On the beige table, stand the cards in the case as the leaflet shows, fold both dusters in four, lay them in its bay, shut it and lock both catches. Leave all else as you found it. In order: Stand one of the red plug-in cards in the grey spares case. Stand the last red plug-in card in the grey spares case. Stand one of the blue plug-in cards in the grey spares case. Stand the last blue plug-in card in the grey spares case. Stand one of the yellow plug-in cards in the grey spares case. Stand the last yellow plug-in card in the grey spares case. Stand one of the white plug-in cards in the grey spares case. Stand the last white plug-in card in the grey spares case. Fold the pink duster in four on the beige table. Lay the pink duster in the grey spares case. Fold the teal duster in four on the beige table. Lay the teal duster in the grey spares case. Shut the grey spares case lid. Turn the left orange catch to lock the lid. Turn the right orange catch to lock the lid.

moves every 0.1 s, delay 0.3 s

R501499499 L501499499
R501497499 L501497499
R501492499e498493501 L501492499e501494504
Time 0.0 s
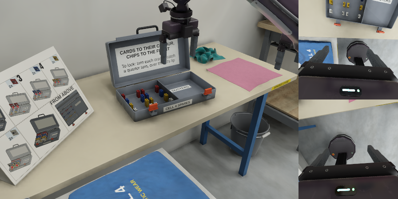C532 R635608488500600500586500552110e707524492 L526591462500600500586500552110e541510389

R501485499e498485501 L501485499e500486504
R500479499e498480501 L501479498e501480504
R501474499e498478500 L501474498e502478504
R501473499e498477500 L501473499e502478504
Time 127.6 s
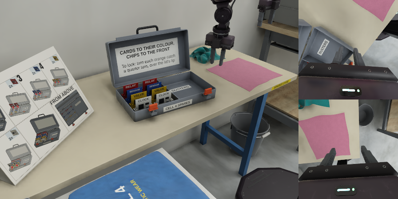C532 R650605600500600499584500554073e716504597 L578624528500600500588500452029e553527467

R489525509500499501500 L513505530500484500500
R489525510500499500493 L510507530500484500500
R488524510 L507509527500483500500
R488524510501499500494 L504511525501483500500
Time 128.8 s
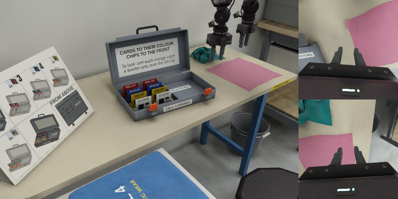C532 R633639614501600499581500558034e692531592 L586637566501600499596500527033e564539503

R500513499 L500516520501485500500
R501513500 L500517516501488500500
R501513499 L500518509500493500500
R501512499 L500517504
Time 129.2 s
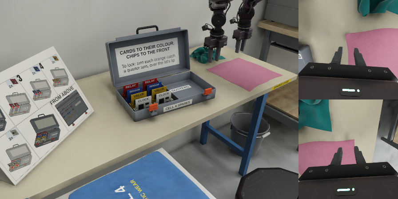C532 R631647615500600500581500558034e688537589 L585644577501600500586500551033e572544511

R502510499 L500515500e511505508
R502506498 L501510499
R502503498 L501504499
hold
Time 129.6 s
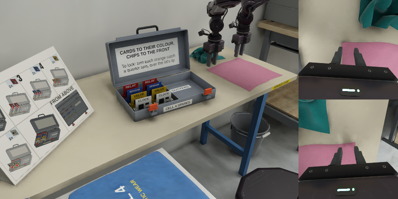C532 R631653616500600500581500558034e686541587 L584653581501600499581500558033e578548516

hold
hold
hold
hold
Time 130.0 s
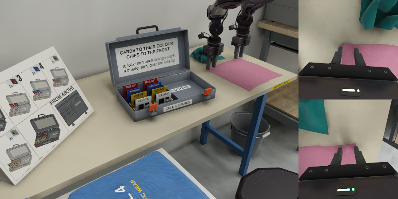C532 R631655616500600500581500558034e686542586 L584655581501600500581500558033e578549516

R503497498 L501499498
hold
hold
R502499498
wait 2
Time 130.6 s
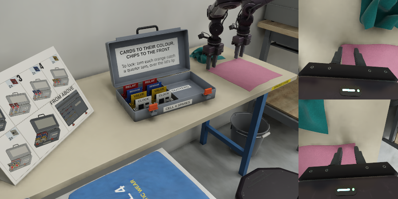C532 R631655615500600500581500558034e687542587 L584655581500600500581500558033e578549516

R501500498 L501500499
R501502498 L501501499
R501504498 L501503499
R501504498 L502504499
R501504499 L502504499
R502504499 L501503498
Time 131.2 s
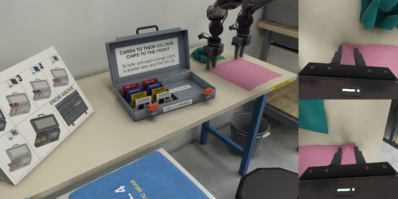C532 R631656615500600500581500558034e686543586 L584656581500600500581500558033e579549516

R502502498 L501502498
R502502498 L501502498
hold
hold
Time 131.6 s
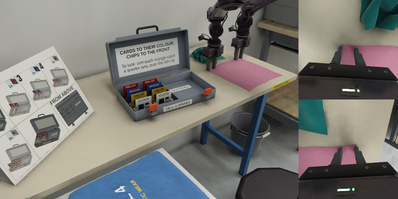C532 R631657615500600500581500558034e685544585 L585657581500600500581500558033e579550516

R502502498500500500496 L501501499500500500497
R502501498500500500490 L501501499500500500492
R501501498 L502501499
R500501497500499500490 L503501500
R500501497500500499496 L503501500500500500490
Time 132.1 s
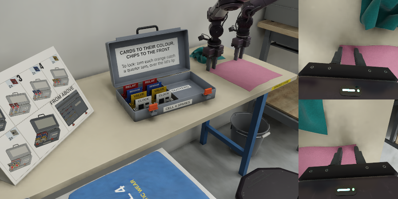C532 R631657615500600500582500558034e686544585 L585657581500600500581500558033e580550517

R499501496500500500491 L503501500500500500490
R499501496 L504501500
R500501497500500500492 L503501500500500500492
R499501496500500500492 L504501501500500500492
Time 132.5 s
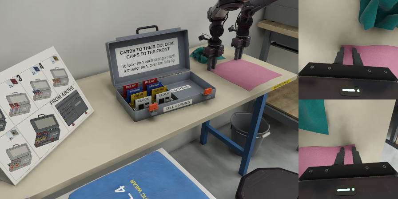C532 R630657615500600500581500558016e685544585 L585657581500600500581500558017e580550517

R499501496500500500495 L504501500500500500494
R499501496 L504501501500500500494
R500501497 L504501501500500500495
R500501497 L503501500500500500495
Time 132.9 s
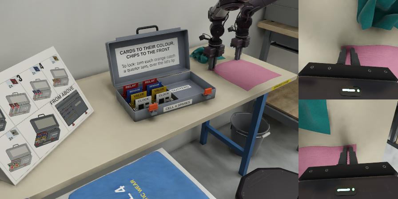C532 R629657614500600500581500558000e684545584 L586657582500600500581500558011e581550518

L502501499500500500495
hold
hold
hold
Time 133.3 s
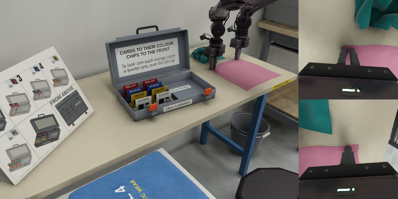C532 R628657613500600500581500558000e684545584 L587657583500600500581500558011e582551518

R501499498 L501500499
R501497498499500500510 L501499499
R501495498500500500509 L502497499
R501493498500500500540 L502496498
R500494498500500500540 L501496498
R499497497500500500540 L500497498
R499499497500500500540 L500498498500500500495
